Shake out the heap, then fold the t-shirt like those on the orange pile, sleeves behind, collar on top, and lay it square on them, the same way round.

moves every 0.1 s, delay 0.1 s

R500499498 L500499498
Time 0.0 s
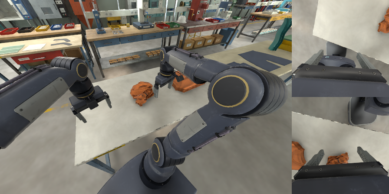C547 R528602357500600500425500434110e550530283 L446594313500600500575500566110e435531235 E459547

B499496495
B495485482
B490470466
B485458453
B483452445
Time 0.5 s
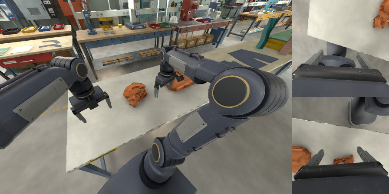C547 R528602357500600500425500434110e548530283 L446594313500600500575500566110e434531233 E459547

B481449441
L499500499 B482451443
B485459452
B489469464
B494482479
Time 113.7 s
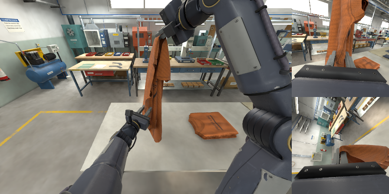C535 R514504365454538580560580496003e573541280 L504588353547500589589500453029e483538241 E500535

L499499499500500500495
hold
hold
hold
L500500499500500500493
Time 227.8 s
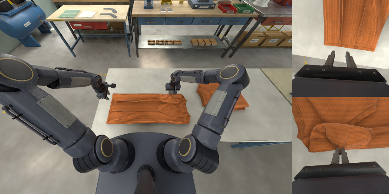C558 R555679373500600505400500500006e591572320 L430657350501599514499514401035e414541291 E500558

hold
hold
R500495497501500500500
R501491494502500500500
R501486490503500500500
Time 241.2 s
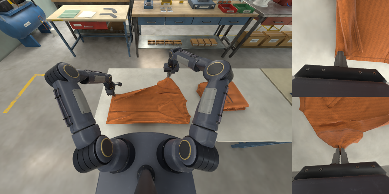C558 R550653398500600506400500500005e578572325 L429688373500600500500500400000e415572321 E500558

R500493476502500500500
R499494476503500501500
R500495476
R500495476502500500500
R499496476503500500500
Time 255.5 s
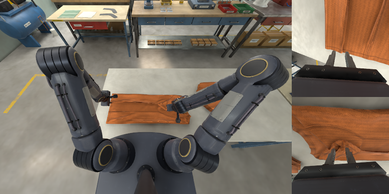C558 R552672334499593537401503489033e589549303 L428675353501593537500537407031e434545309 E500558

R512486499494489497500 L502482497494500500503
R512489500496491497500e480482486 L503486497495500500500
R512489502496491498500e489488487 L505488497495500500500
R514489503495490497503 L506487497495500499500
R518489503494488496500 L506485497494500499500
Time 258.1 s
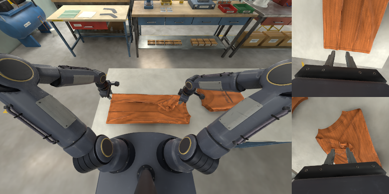C558 R566658341499600507457506410036e593543290 L435655350500600509500509400034e414542292 E500558

R487503499499483499500
R488503498499483499500
R489504498499484500500
R489504498499484500500e504509509
R490505499499483499500
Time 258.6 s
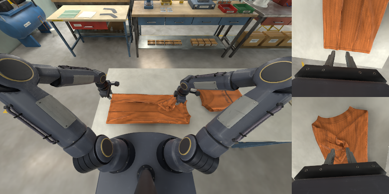C558 R559660341499600504488504401036e593546295 L435655350500600509500509400034e414542292 E500558

R491505499499483499500
R492505499500484499500
R492506499500484499500
R492507498499484499500
R494507499499483499500
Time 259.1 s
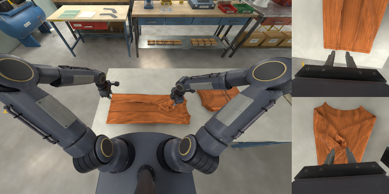C558 R554664341499600502520502402036e594550300 L435655350500600509500509400034e414542292 E500558

R495507499499483500500
R495508499499484500500
R495512498499486499500
R495517499500489499500
R496524499
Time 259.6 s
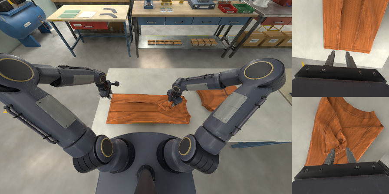C558 R551669341500600500549500413036e593555305 L435655350500600509500509400034e414542292 E500558

R497529499500498500500
R498525499
R499517499
R500508499
R500502499
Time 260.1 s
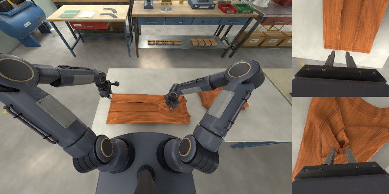C558 R549682340501600500554499416036e591563314 L435655350500600509500509400034e414542292 E500558

hold
hold
R500499499500500500487
hold
hold
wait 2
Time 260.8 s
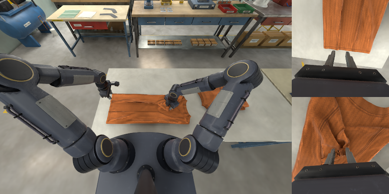C558 R549682340501600500554499416034e591563314 L435655350500600509500509400034e414542292 E500558

hold
R500500499500500500490
hold
R500500499500500500497
hold
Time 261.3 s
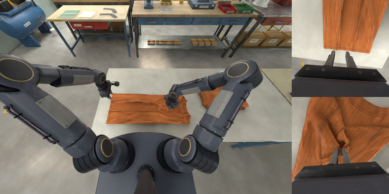C558 R549683340501600500554499416009e591563314 L435655350500600509500509400034e414542292 E500558

R500499499501500500495
R500499499501500500495
R501499499500500500500
hold
hold
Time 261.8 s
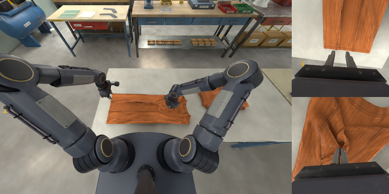C558 R549682340501600500553500415004e591563314 L435655350500600509500509400034e414542292 E500558

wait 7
R500499498502500501500
R501498497504500503500
R502497495506500504500e508495490
R503496494508501505500
R503497493509501506500
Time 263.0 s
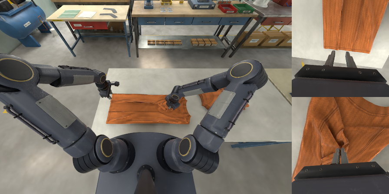C558 R550682340498600504553505416004e593561311 L435655350500600509500509400034e414542292 E500558

R503497493509500506500
R502498493508500505500
R502499493508500505500
R503500493508500506490
R503501493509500506500
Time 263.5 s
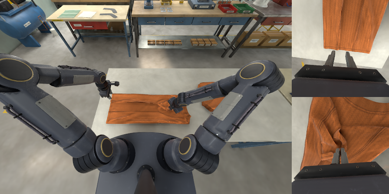C558 R551681336487597521551525418004e596557305 L435654350500600509500509400034e414542292 E500558

R502503494509500505500
R503504495509500505500
R503505495508499505500
R502505495508500505500
R501504496507500504500
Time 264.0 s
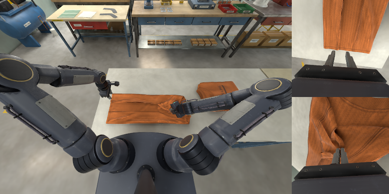C558 R553683333477591536548542423004e614570297 L435654350500600509500509400034e414542292 E500558

R501503497505500503500e519523485
hold
R500500499501500500500
hold
hold
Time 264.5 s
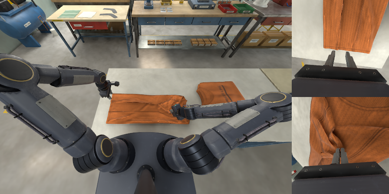C558 R553684332473587543545550426004e623580291 L435655350500600509500509400034e414542292 E500558

R500499499500500500514
hold
hold
hold
hold
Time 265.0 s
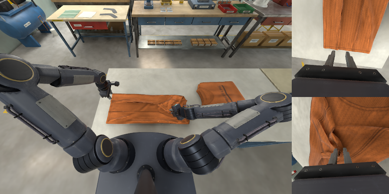C558 R553684332474587543545550426018e623579290 L435655350500600509500509400034e414542292 E500558

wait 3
R502494496500500500504e503498492
R504488492500500500510e505492484
R506483491500502500500e500483484
R506480492498505501511e494474485
R507480495497510502500e491472488
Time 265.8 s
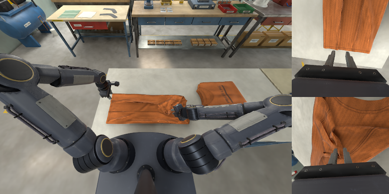C558 R555680330474587543544550426019e623576285 L435655350500600509500509400034e414542292 E500558

R507483498496514502500e489474493
R506485499495515502500e487476496
R506485499495515502500e486476496
R506485500495515502500e485476496
R505486500495516502503
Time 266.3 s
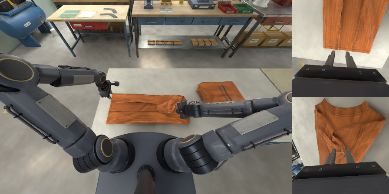C558 R559670329481589541522545413029e617561280 L435654350500600509500509400034e414542292 E500558

R506486500495516502500
R506486500495515502504
R506487501495515502500
R505488502494516502500
R505488503495516503500
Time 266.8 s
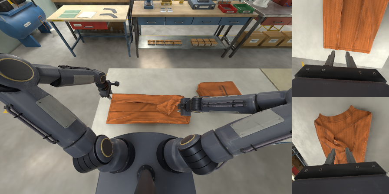C558 R562663329489592537494536407033e608549277 L435655350500600509500509400034e414542292 E500558

R505489503495515503500
R505489504495515502500
R504490505495515502503
R503491506495516502500
R503491507495516502504
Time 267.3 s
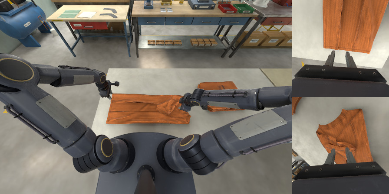C558 R565657332495596529461525411033e603543275 L435655350500600509500509400034e414542292 E500558

R504492508495515502500
R503492510495515502500
R502493511495515503500
R502494512495516503500
R502495513495516502500
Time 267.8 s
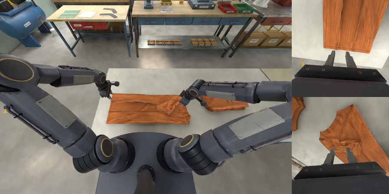C558 R566653338498598520436514425037e602544278 L435655350500600509500509400034e414542292 E500558

R502496515495515502503e505511515
R501497517495515502500
R501498518495515502500
R500498515496512502500
R501499511497509501500
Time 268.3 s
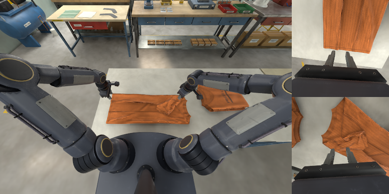C558 R567651347498599511416504445040e604549286 L435655350500600509500509400034e414542292 E500558

R500499506
R500499501500501500500
hold
hold
hold
hold
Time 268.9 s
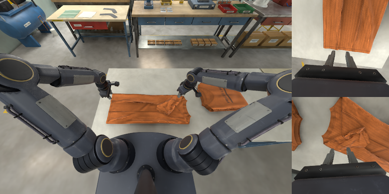C558 R567651350498600508413503450040e604550289 L435655350500600509500509400034e414542292 E500558

B499500504
B497500515
B495499530
R499499499 B493498544
B491498556
B489498564
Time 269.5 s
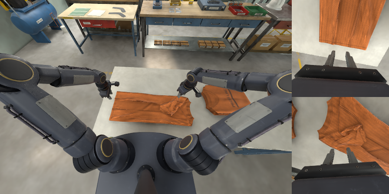C558 R567651349498600509413503450040e603550290 L435655350500600509500509400034e413542290 E500558

B488497568
B488497569
B489498565
B491498556
B493498545
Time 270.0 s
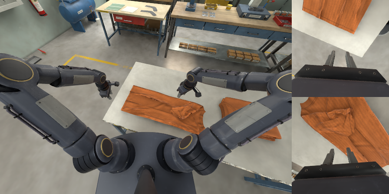C558 R567651350498600509413503450040e604550289 L435655350500600509500509400034e414542292 E500558

B495499529
B497500514
hold
hold
R495500503500497500500 L503500500500496500500
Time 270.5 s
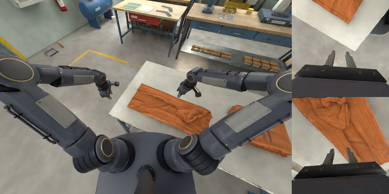C558 R567651350498600509413503450040e604551289 L435655350500600509500509400034e414542292 E500558

R488499508500493500500 L506501500500492500503
R482500513499489499500 L509502501499487499500
R477500517499486499500 L511502501499484499500
R475501518499485499500 L511503501499482499500
R476501518499485499500 L512503501499482499500
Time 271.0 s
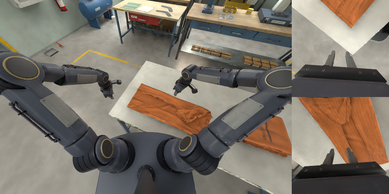C558 R559651356498600507422503437040e602555297 L438656351499600508518508402034e417542295 E500558

R476502517499485499500 L511503501499483499500
R476502517499485499500 L512503501498482499500
R477503517500485499500 L511503501498482499500
R476503516500485500500e488518523 L511503501499482499500
R477503515499485499500e487518522 L511504500499483499500
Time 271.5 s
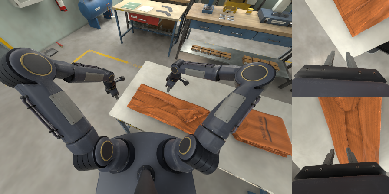C558 R546653366498600504444503417040e596563310 L445658352499600504551505414037e422543300 E500558

R478503515499485499500 L511504500499482499500
R478504515499485499500 L510504500499482499500
R478504514499485499500 L510504500499483499500
R478504513499485499500 L509504499499482499500
R479504512500485499497 L509504499499483499500
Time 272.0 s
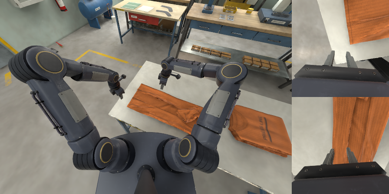C558 R535655373499600501467501405040e587571321 L450660352499600502575502434037e427544304 E500558

R479504512500484500497 L509504499499485500500
R480504512500484500500 L508504499499488500500
R480505512500483500500 L508505499499493499500
R480505511500483500500e482517512 L508505499500498499500
R480506511500483500500e482517511 L508505498
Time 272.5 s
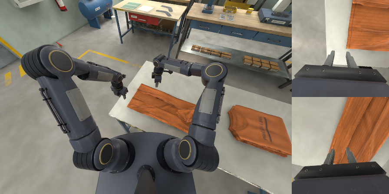C558 R522658381500600500501500400037e576578329 L455663352500600500590500457037e432545307 E500558

R481506510501482500500e481515510 L508505498
R481507510501482500500 L507506499
R481508510500482500500 L507506499
R481508510500482500500 L507506499
R482508510501483500500 L507506498
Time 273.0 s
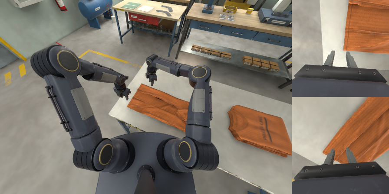C558 R512662387500600500531500405037e566586334 L459666352500600500591500457037e435546309 E500558

R482509509501483500500 L507506498
R482509509500482500500 L506506498
R483510509500482500500 L506506498
R483510508501483500500 L506507498
R483510508501482501500 L506507498
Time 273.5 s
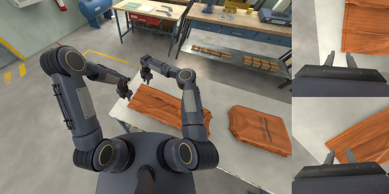C558 R501668394500600499564499423037e553594337 L463670351500600500590500457037e438548312 E500558

R484510508501482501500 L506507498
R484511508501482500500 L506507497
R484511507501483500500 L505507497
R488509505500486500500 L504506498
R493506503500490500500 L503504498
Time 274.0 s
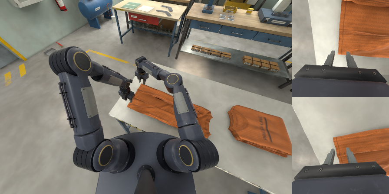C558 R492674398500600500586500449037e539602336 L466675351500600500590500457037e441550315 E500558

R496503501501495500500
hold
hold
hold
hold
hold
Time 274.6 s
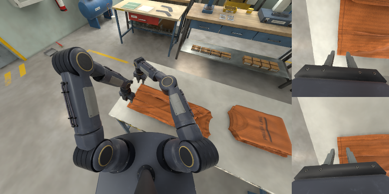C558 R490676400500600500591500458037e534605336 L467676350500600500590500457037e442551316 E500558

R501499498
hold
R501499498
hold
R501499498
hold
R501501498 L501502499
R501504498499500499500 L501505499
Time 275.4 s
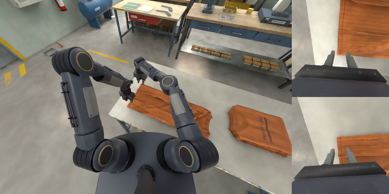C558 R490676399500600500591500458037e535605336 L467676350500600500590500457037e442551316 E500558

R501509498499500498500 L501509499499500499500
R500513498499500497500 L500513499499499497500
R501515499499500497500 L500516499499499497500
R501516499499500497500 L501517499499500497500
R502514498499500497500 L502514499499500497500
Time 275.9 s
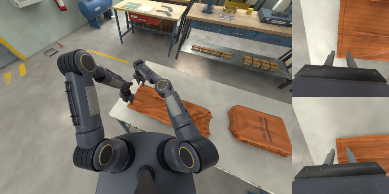C558 R490683399504600498590495458037e528610334 L467683350504600498591496458037e441556319 E500558

R502511496 L501510499499500498500
R502506496500499499500e490510495 L500506499499500499500
hold
hold
hold
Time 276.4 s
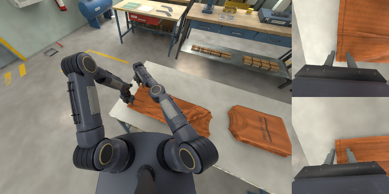C558 R490687399507600497591492458037e520617330 L467688350507600497591492458037e439560322 E500558

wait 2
R501499497
R501500497 L501501499
R502501497 L501502499
R502502497 L501502499
R501502497 L501501499
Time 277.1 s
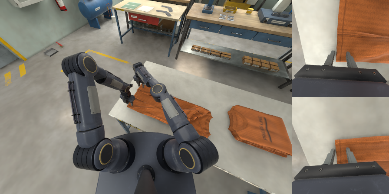C558 R490688399507600497591492458037e522617332 L467688350507600496591493458037e439561323 E500558

R501503497 L500501499
R501503497 L500502499
R502502497 L501502499
R502502498 L501502499
R502503498 L501502499
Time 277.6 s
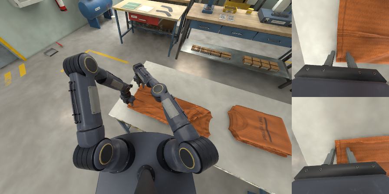C558 R491689399507600497591492459037e523617332 L467689350507600497591493458037e440562323 E500558

hold
R501502498 L501502499
hold
hold
R502502497499500500496 L501502499500500500496
L502502498
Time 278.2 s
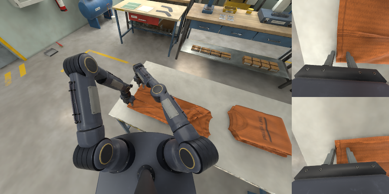C558 R491689399507600497591492458037e522618332 L467689351507600497591492458037e439562324 E500558

R503502497500501500491 L503501498500500500491
R504502497 L504501497
R505501496500500500486 L503502498500500501494
R503502496 L504501497
R503502497500500501494 L503502497500500501495
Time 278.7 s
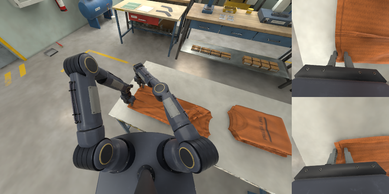C558 R492689398508600496590491458024e526616333 L468689350507600496590492458023e440562324 E500558

R504502497 L503502497
R503502497500500500495 L503501497500500500495
R504502497500500500500 L503502497
R504502497500500500493 L503502497500500500493
R505501496500500500494 L505501496500500500493
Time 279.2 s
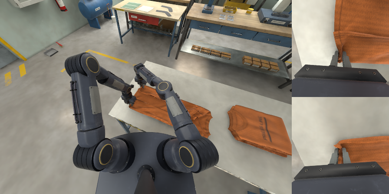C558 R493689397507600497590492458013e530615335 L470689350507600497591492458013e441561324 E500558

R504502497
L502502497
hold
L501502498500500500490
hold
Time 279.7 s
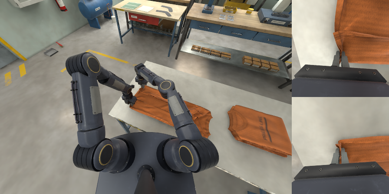C558 R494689397507600497590492458006e533614335 L471689349507600497591492458005e442561324 E500558

hold
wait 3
R503499498500500501500 L502499497500500501500
R504496498 L504497497500500502500
R505492498501500502500 L505493497501500503500
R505488498502500503500 L505489496501500503500
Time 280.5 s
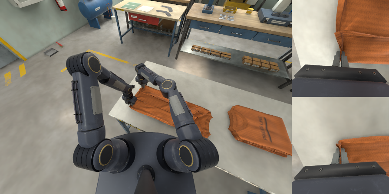C558 R495688396507600497591493458005e535613336 L471688348506600497591494458004e444560323 E500558

R506487498502500504500 L506487496501500503500
R505488498501500504500 L505488496501500503500
R504490498501500503500 L504490496501500503500
R502493499 L503493498
R502496499 L502496499
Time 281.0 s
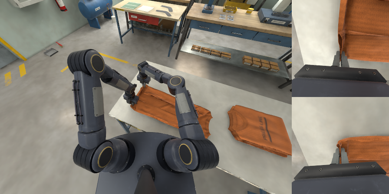C558 R497683396501600499591499458005e546607337 L474683347501600499591499458004e450554319 E500558

R500498499
R500499499
hold
hold
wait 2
R504494497501500501500 L504494497500500501500
